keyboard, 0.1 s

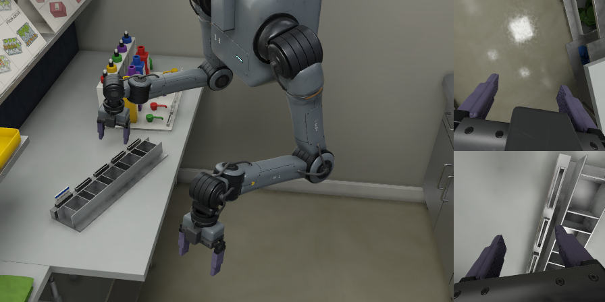R -381 1071 1514, -13 99 7, 98 14 -14, 77. L -59 1018 910, -11 99 -13, -78 0 63, 94. Base. Camera 1183, 1 60 80, 100 -1 0

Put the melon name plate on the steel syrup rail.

R> d11 w21 k1 e5
